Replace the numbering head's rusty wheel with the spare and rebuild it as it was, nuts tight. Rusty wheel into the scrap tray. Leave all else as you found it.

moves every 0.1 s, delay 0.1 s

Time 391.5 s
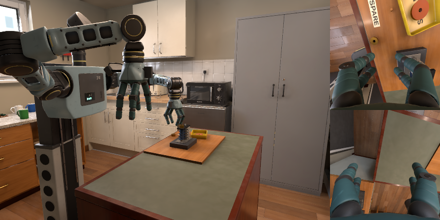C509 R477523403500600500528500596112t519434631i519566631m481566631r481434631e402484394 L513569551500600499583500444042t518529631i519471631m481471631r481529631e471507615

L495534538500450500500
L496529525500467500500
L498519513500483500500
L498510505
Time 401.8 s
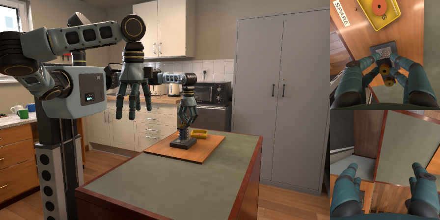C509 R477523403500600500528500596112t519434631i519566631m481566631r481434631e402484394 L530561530499600500563500422019t518517631i519483631m481481631r481517631e484505591

L501499489499575499500
L498499489499574499500r500495499
L496499489499574499500m500508497r500494498e502497492
L493499491500574500500
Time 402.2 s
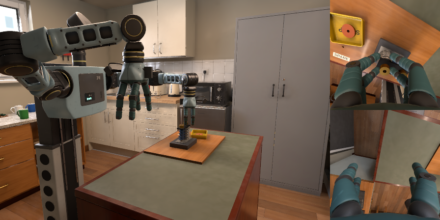C509 R477523403500600500528500596112t519434631i519566631m481566631r481434631e402484394 L531561526500600500480500402019t518517631i519483631m481482631r481518631e485506588

L492499492500570500500m500509497
L493500495500550500500
L496499498500527500500r500493498
hold
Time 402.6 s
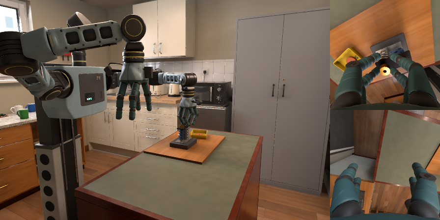C509 R477523403500600500528500596112t519434631i519566631m481566631r481434631e402484394 L529561523500600501416500446019t518517631i519483631m481482631r481518631e486505587

L499499500
Lm500509497
Lr500492498
Lt500506500i500494500m500502498r500499498
L499500500500498500500m500501498r500500498
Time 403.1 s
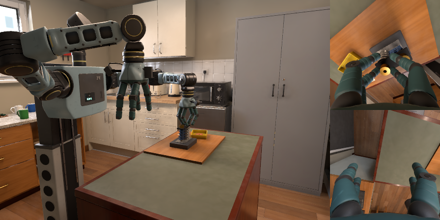C509 R477523403500600500528500596112t519434631i519566631m481566631r481434631e402484394 L529561523500600501412500453019t518517631i519483631m481483631r481518631e486505586

L501500501500491500500m500500498r500501498
L502500502500479500500m500499499r500501499
L503499505500463500500m500499500r500502500
L504499507500448500500m500498500r500503501
